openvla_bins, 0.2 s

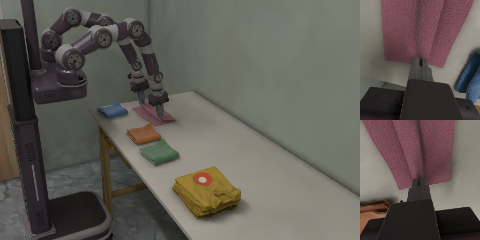R -103 -28 2004, 10 87 48, 86 -32 40, 3. L -220 -112 2180, 9 87 48, -87 30 -40, 4. Base. Camera 1648, 3 -91 -42

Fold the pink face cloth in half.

126 131 128 128 128 128 4 126 131 128 128 128 128 15 128 128 128
